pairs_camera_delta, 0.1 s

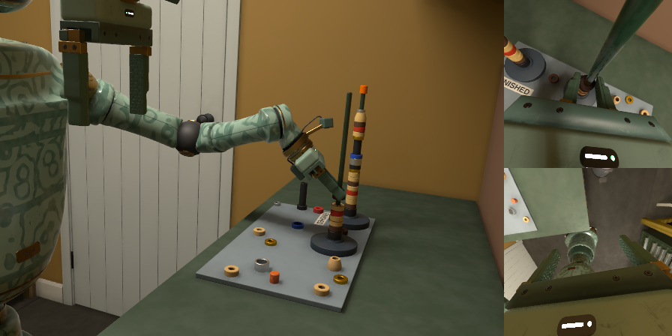R -163 -69 533, -6 97 24, -28 21 -94, 110. L 195 53 1027, 68 73 9, -11 22 -97, 28. Base. Camera 428, 6 -97 -24

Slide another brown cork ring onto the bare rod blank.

R: position x=+1 y=+0 z=+0 | L: position x=+0 y=+19 z=+4 rotation rx=+0.3 ry=-0.2 rz=+1.1 grip=-12 | base forward=+0 left=+0 turn_left=+0.0
